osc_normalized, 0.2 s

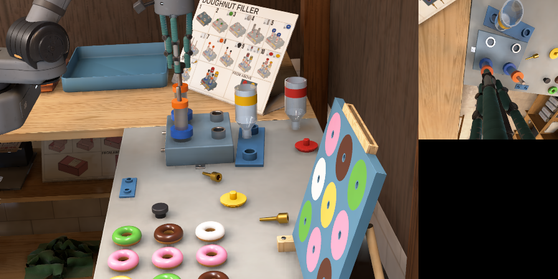R 500 220 210, 0 -1 -100, 82 -57 1, 34. Camera 553 -1496 764, 1 91 -41, 100 -3 -4

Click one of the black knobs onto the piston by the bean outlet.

[0.001, 0.002, -0.048, 0.000, 0.000, 0.000, 0.61]
